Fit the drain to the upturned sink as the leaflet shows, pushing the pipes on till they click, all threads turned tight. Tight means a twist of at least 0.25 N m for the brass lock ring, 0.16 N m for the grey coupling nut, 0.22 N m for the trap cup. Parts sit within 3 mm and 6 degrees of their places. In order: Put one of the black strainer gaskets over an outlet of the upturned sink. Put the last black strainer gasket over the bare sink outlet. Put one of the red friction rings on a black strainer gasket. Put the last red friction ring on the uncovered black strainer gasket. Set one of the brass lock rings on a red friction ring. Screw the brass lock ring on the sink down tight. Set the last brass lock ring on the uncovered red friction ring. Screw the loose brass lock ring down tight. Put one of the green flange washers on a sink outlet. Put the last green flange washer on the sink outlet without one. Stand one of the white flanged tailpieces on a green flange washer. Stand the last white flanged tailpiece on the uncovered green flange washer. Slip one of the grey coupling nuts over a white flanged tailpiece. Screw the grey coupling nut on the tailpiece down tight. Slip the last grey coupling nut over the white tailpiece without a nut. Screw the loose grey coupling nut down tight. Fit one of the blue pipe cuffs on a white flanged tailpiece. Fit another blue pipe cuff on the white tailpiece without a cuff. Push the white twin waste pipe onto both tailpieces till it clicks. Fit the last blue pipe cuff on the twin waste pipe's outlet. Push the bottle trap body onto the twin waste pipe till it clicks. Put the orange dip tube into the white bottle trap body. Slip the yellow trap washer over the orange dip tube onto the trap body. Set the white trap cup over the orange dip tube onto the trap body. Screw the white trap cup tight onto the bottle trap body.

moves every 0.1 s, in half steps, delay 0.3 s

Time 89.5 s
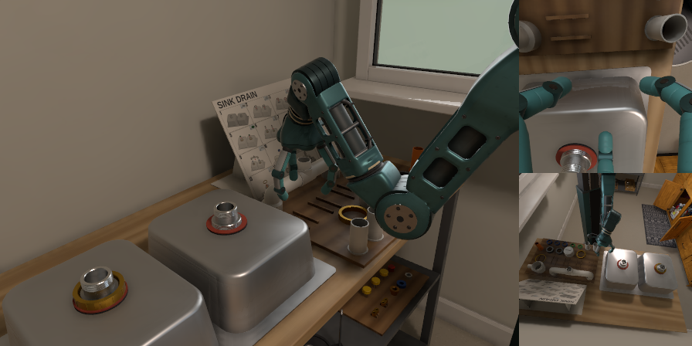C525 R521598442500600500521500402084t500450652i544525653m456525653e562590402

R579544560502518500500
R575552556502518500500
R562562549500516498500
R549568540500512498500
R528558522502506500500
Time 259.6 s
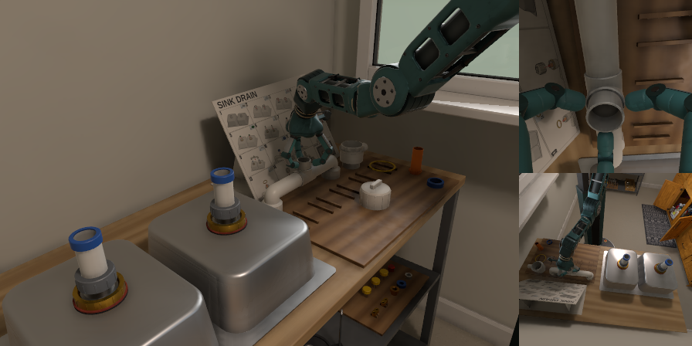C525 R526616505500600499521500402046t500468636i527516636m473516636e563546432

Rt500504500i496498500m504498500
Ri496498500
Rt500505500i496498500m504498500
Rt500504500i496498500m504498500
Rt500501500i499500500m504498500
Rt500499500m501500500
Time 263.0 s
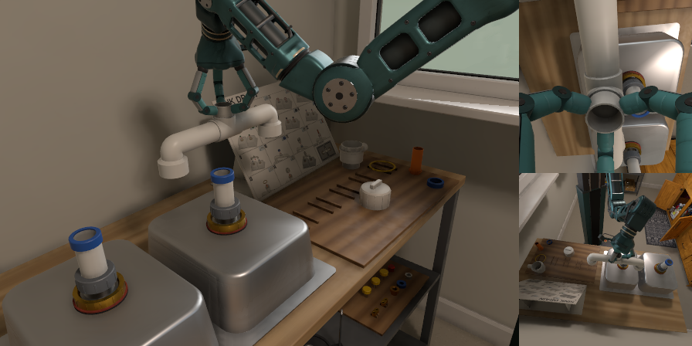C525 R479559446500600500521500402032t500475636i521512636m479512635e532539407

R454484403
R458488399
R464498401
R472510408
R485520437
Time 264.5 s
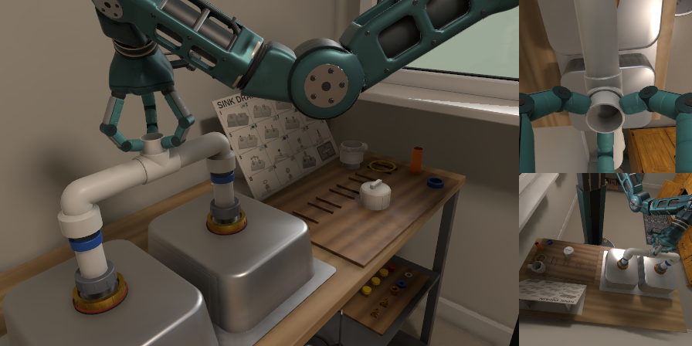C525 R457558400500600500521500402032t500475636i521512636m479512635e520529382

R500516500i471482472m528483473
R500514500i471482472m528483473
R502514500i471482472
R502516500i471482472
R500516500i471482472m528483473
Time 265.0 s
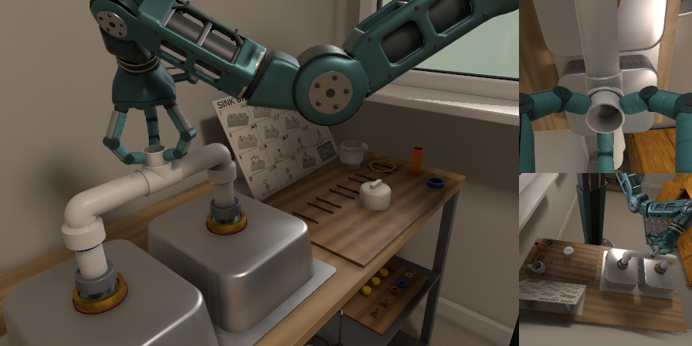C525 R457564400500600500521500402032t500475636i521512636m479512635e522532382

R500520502500500498500i471482472m528483473
R500528502i471482472
R500534502i471482473m528483474
hold
hold
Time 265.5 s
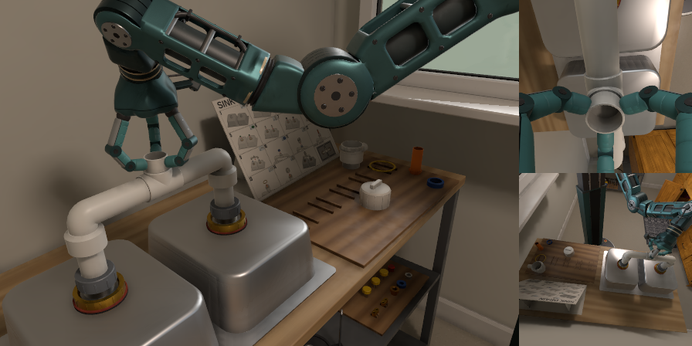C525 R457566400499600500521500402033t500475635i521512636m479512635e522533382

R498532502
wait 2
R498518502
R498504502
R498498502
R498494502
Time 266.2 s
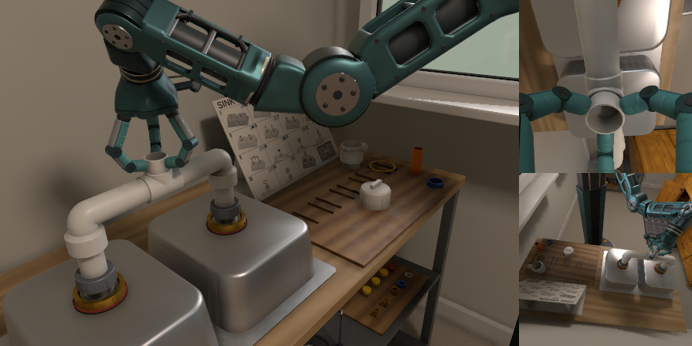C525 R457566399499600500521500402033t500475635i521512635m479512635e522533382

R498492502
hold
hold
Ri470483471m529483473
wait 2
R498496502
R498500502t500518488i476486480m523486481
R498502502t500507497i490494495m509495495
Rt500499500i500500501m500500501
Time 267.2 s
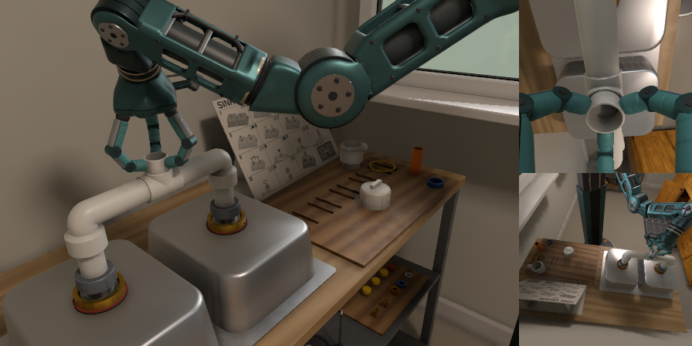C525 R457566399501600500521500402032t500475636i521512636m479512636e522532382

Rt500498500i501500500m499500500
Rt500498500i501501500m499501500
Rt500498500i501501500m498501500
Rt500495500i504502500m495503500
Rt500495500i506503499m494504500
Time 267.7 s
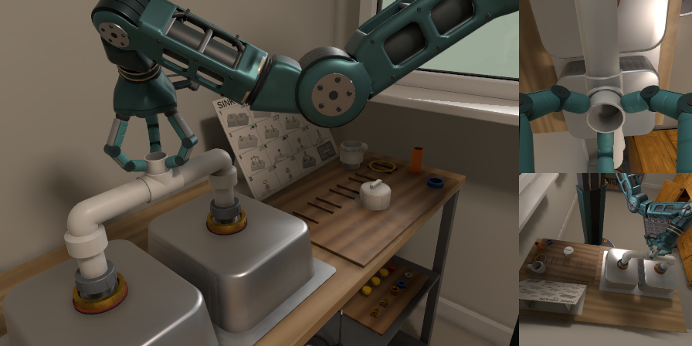C525 R457566400500600500521500402036t500473636i523513637m478513636e522532382

hold
Ri502501500m498501500
hold
hold
R500490500
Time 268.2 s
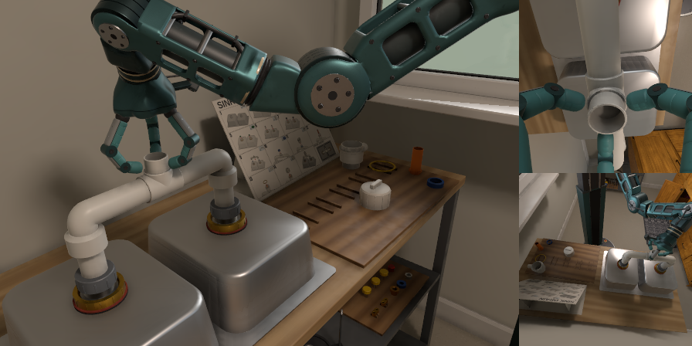C525 R457566400500600500521500402048t500468636i529516636m472516636e522532382

R500478500t500500501
R500464500
R502460500
R500464500
R500476500
R500488500
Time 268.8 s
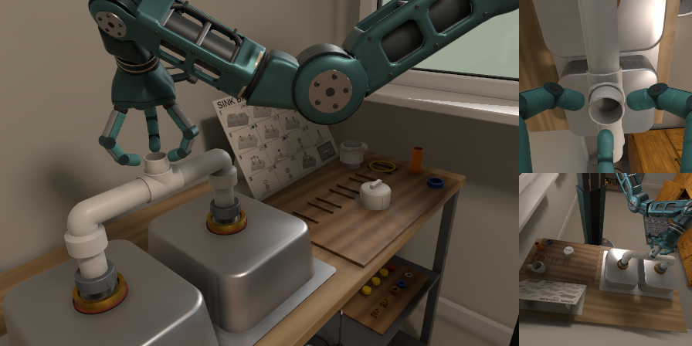C525 R457562400500600500521500402049t500467637i528516637m472516636e521531382

hold
hold
hold
B500500498
B500500493
B500500486
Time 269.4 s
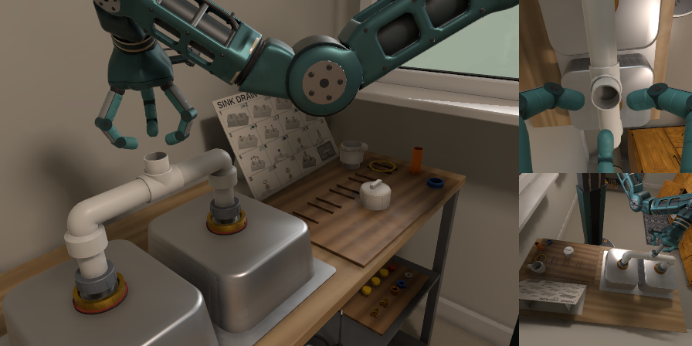C525 R457556400500600500521500402049t500467637i528516637m472516636e519529382

B500500478
R500500502 B500500471
B500500464
R500500502 B500500458
R500500502 B500500452
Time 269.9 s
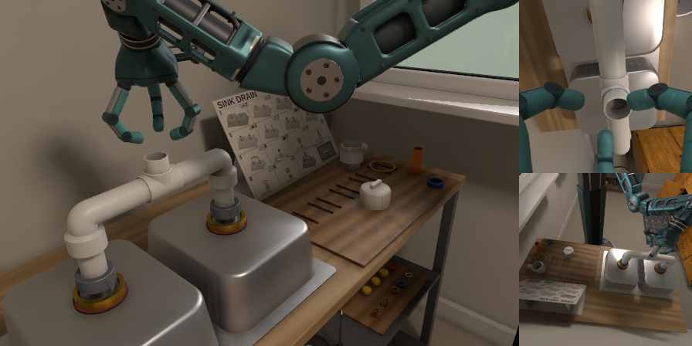C525 R458556407500600500516500401049t500467637i528516637m472516636e519528386

R500500502500502502500 B500500445
B500500440
R502500501500500500500 B500500436
B500500432
B500500428
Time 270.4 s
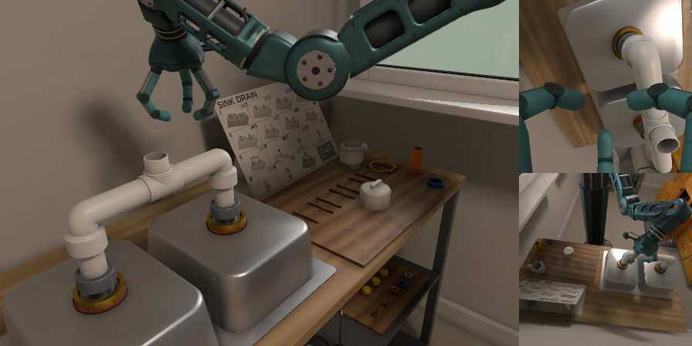C525 R465556435500600500497500400049t500467637i528516637m472516636e522529402

B500500424
R501500502 B500500422
B500500419
B500500417
B500500417
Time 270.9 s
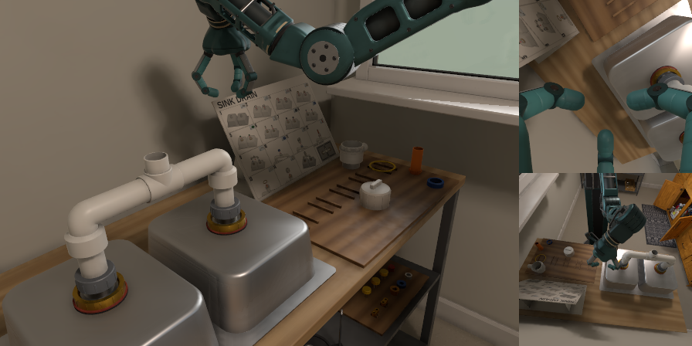C525 R485556473500600500471500404049t500467637i528516637m472516636e530529425

B500500417
B500500418
B500500419
B500500420
B500500423
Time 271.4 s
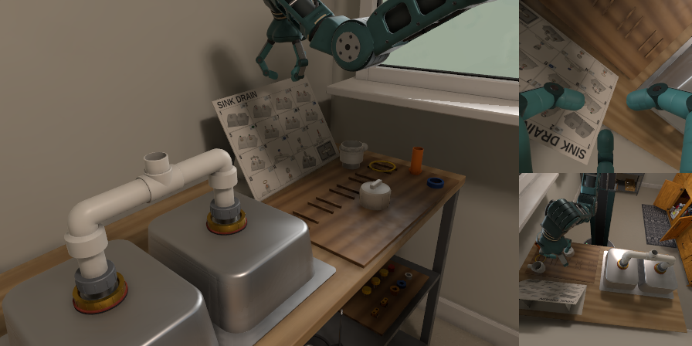C525 R520556508500600500442500418049t500467637i528516637m472516636e548529448

B500500428
B500500432
B500500436
B500500440
R498500499 B500500445
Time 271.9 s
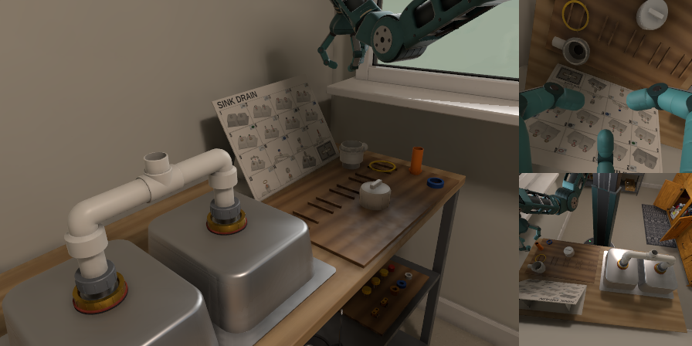C525 R561556529500600500421500439049t500467637i528516637m472516636e570529464

B500500452
R498498500 B500500458
B500500464
R498500500 B500500471
R498500500 B500500479
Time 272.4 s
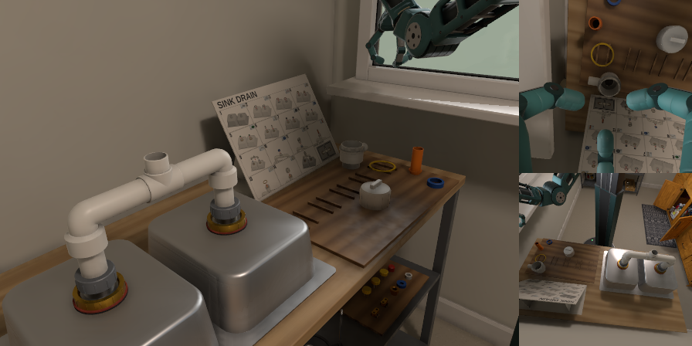C525 R593556536500600500410500457049t500467637i528516637m472516636e589529471

B500500486
R496500500 B500500493
hold
hold
hold
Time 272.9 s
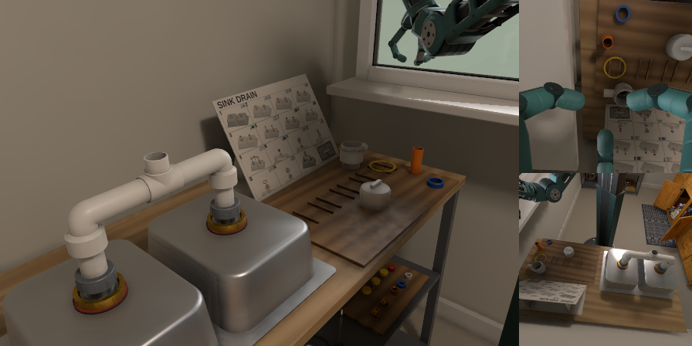C525 R606556537500600500406500465049t500467637i528516637m472516636e598529473

hold
hold
E510499
E534497
E568494
E598492
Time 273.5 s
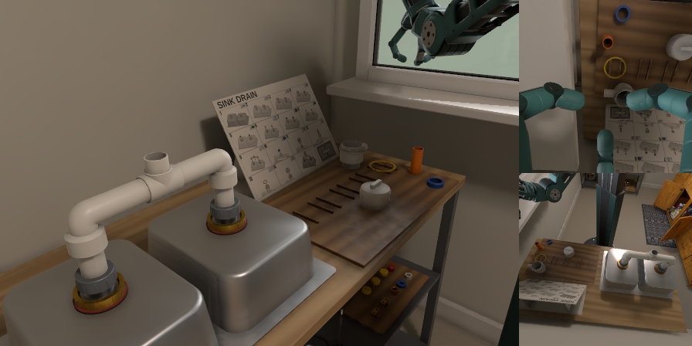C525 R606556537500600500406500465049t500467637i528516637m472516636e598529473

E617490
E618490
E601491
E570494
hold
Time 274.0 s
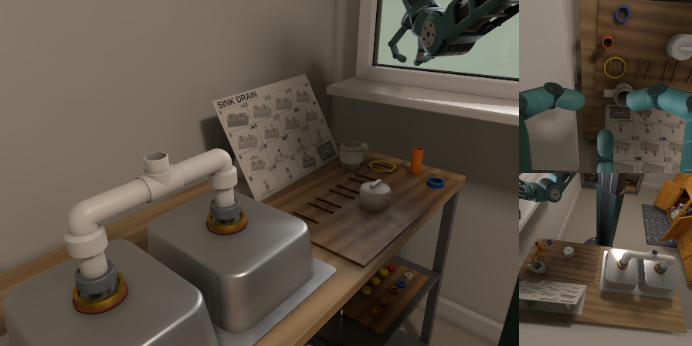C525 R606556537500600500406500465049t500467637i528516637m472516636e598529473

hold
hold
hold
hold
hold
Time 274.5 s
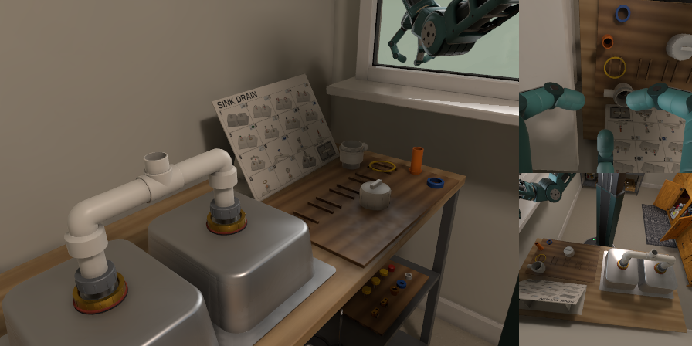C525 R606556537500600500406500465049t500467637i528516637m472516636e598529473

R500498500i500500501m499500501
R503486494t500500501
R508480485
R517510468
R524550453
R526574448
R526582451500498500500
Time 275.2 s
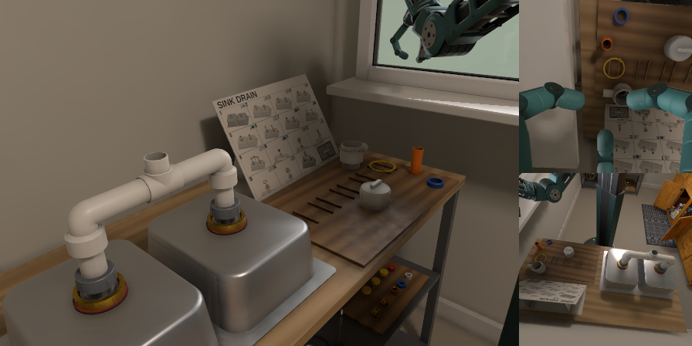C525 R607554535500600501406500465049t500467638i528516637m471517637e598529473

R523586454
R523588457
R521590458
R520590460
R518590464
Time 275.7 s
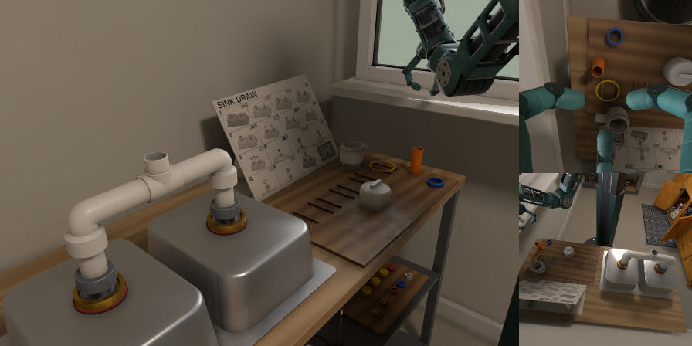C525 R614575522500600500407500464049t500467638i528516637m471517637e603546458

R518590467
R515590469500498500500
R511582476
R506564486
R503542494
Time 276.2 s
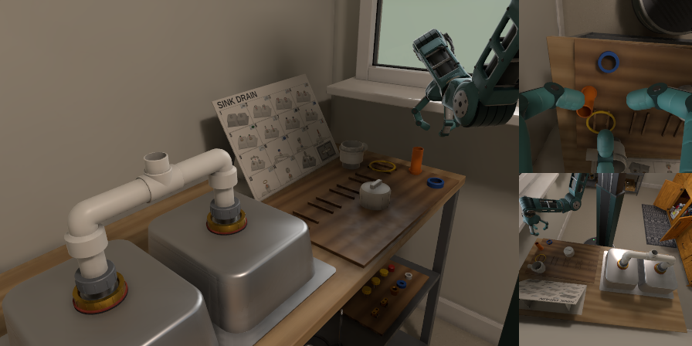C525 R619600511500600500407500464049t500467638i528516637m471517637e606558442

R501520499
hold
hold
hold
R500504500
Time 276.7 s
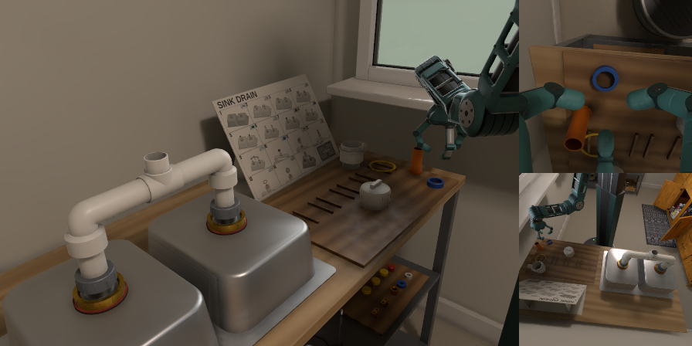C525 R620613509500600500407500463049t500467638i528516637m471517637e607561436

R500518500e499518501
R500534500e499536501
R500546500e500544500
R500548500e500542500
R500546500e500540500
R500536500e499540501
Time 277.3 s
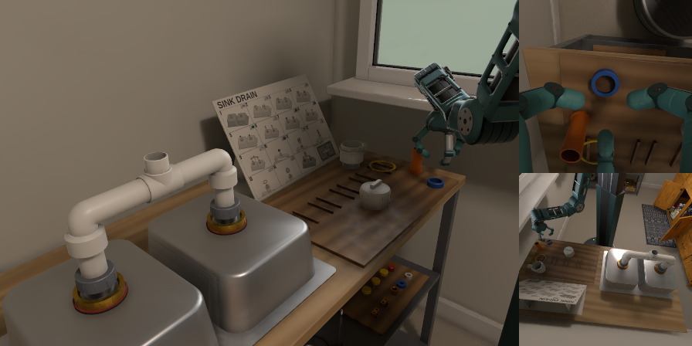C525 R620619509500600500407500463049t500467638i528516637m471517637e607564436

R500520500e499534501
R500506500
hold
hold
hold
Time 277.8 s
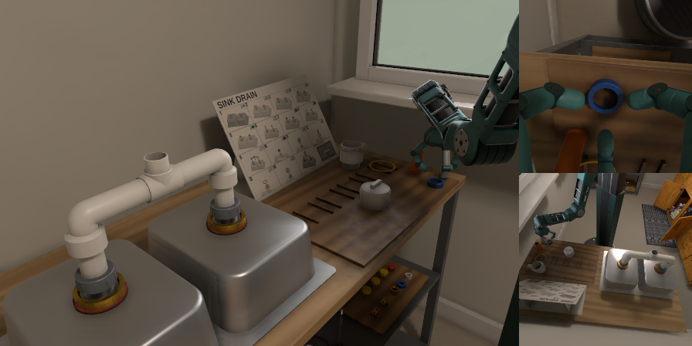C525 R620628509500600500407500463049t500467638i528516637m471517637e607575436

hold
R500520500
R499538499
R499538499
R500528500
R500516500
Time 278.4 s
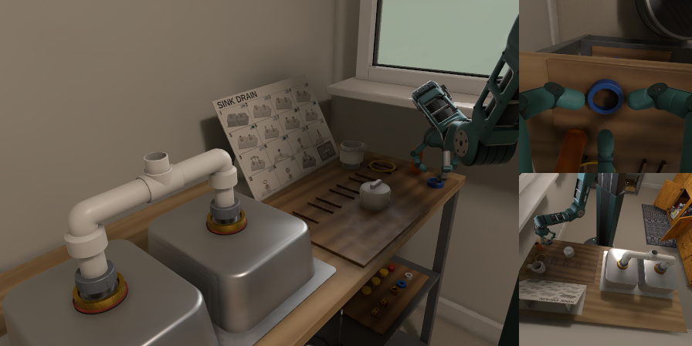C525 R620630509500600500407500463049t500467638i528516637m471517637e607576436

hold
hold
Rt500502499i498499499m503498499
Rt500505499i496498499m505497499
Rt500504499
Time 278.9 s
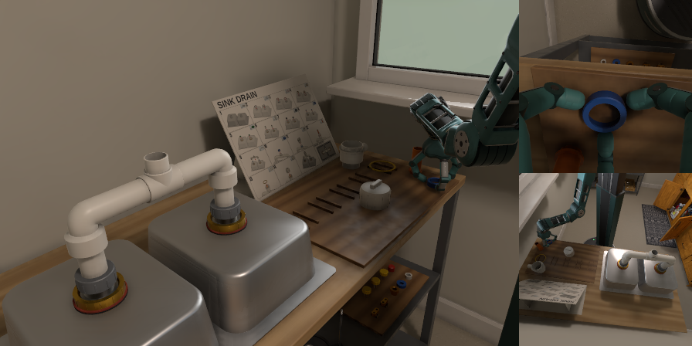C525 R620636509500600500407500463049t500467638i528516637m471517637e607576436

Ri495497500m505497500
Rt500503499i499500499m501500499
Rt500508497i493496496m508496496
Rt500514494i486492491m515492491
Rt500516491i481489488m519489487
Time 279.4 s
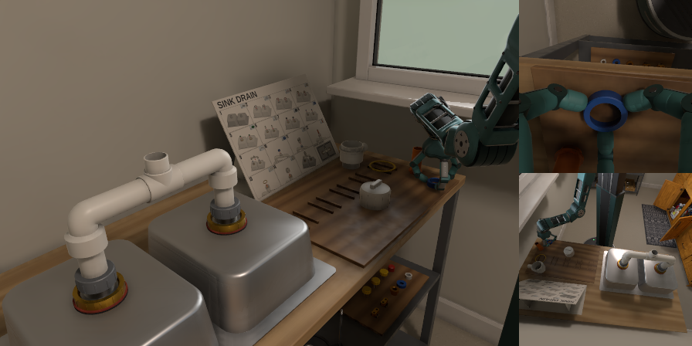C525 R620636509500600500407500463042t500471637i525514637m475514637e607576436

Rt500514492i484491490m517490489
Rt500511494i488493493m513492492
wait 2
R497480497500498500500
R486458491500494500500
R464446476500484500500
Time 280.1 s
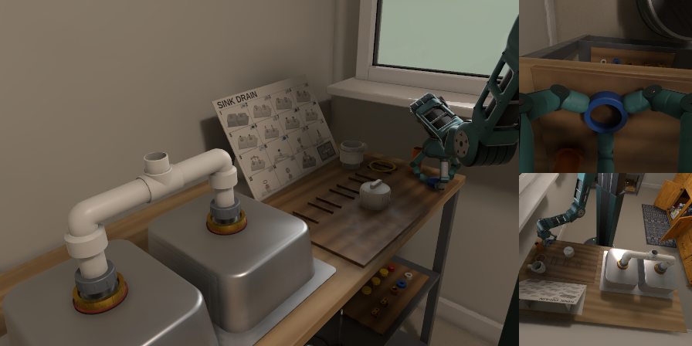C525 R620636509500600500407500463039t500473637i524514636m476514636e607576436

R442440461500476500500t500512494i487493493m514492492
R426442451499470499500
R421446448499464499500t500513492i485492491m516491490
R422450447499462501500t500515491i483491490m518490488
R422452447499462501500i482490489m519489488
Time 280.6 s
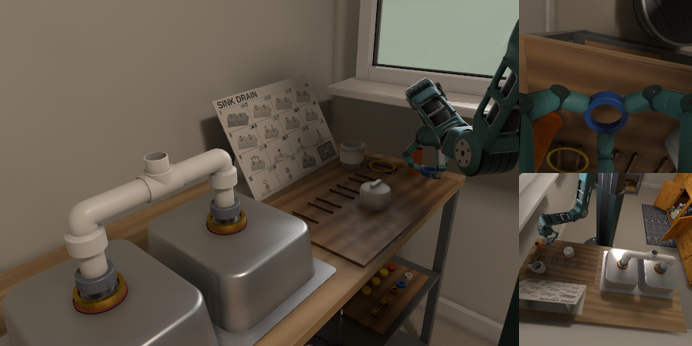C525 R611623502500600501413500451039t500473637i524514636m476514636e605578430

R421454448499462501500i482490489
R422456450499462501500
R425460452499462501500
R426462451499462501500
R426462451499462501500
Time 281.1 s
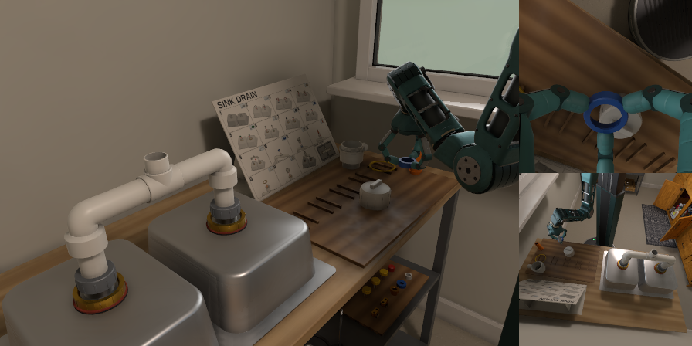C525 R589609488500600501436501423039t500473637i524514635m476514636e601581420

R428462453499462501500
R426462454499464501500
R426462454500464500500
R428462453500462500500
R426464451499462501500i482491490
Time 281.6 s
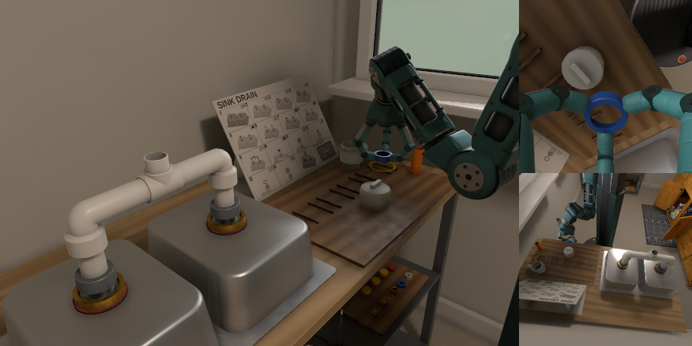C525 R569599474500600501467501406039t500473637i524514635m476514636e597581417

R425464450500464503500
R422462447501464504500
R420460447503462506500i484492491m517490489
R418460445503464506500t500513492i485493492m516491490
R417460444504466507500t500514491i484492491m517490489
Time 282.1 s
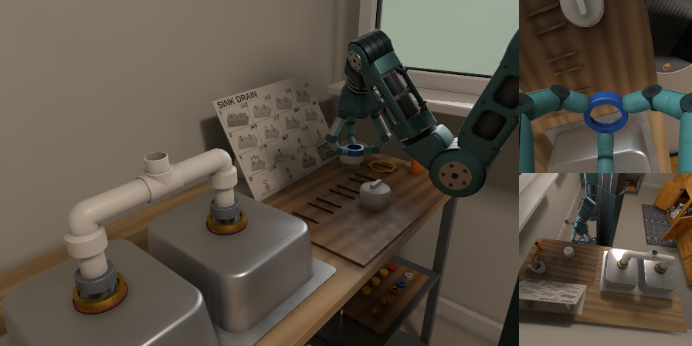C525 R548588461500600502502502400039t500473637i524514636m476514636e588579417

R415462442504468507500t500515491i482491490m519489488
R415462445501470507500i482491490
R415462445500472503500t500512493i487494493m515492491
R417462444499474501500i487494493
R415464442499476499500t500511493i488494494m514492492
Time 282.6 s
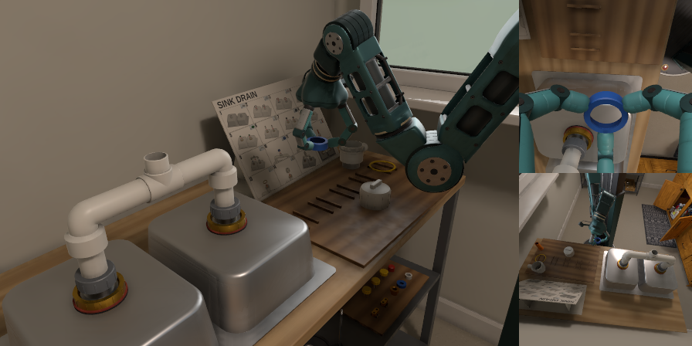C525 R525577445493600504534507406039t500473637i524514636m476514636e574575414

R414464444497478494500t500513493i486493493m515491491
R414464444496480493500t500512493i487494493
R414466444497482494500t500513492i485493492m516491490
R413466442499482496500t500515491i483492490m518490488
R413466442500482497500i482491490m519489488
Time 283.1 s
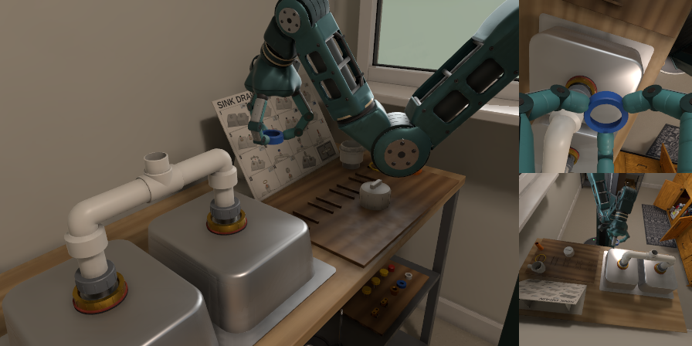C525 R501567429496600502556504417039t500473637i524514636m476514636e556564409

R413468442499484499500i482491490
R413472442499486499500i482491490
R413474442499486501500i482492490
R415480445500488503500i482492490
R421488448500490503500i482492490
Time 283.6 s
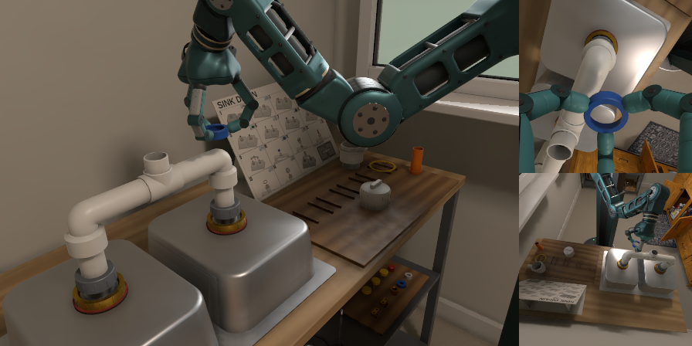C525 R477558413501600500568500427039t500473637i524514636m476514636e539547402

R444506464500494503500i482492490
R468518481500496503500i482492490
R486514494i482492490
Rt500512493i486494493m515492491
R501502501i487495494m514492492
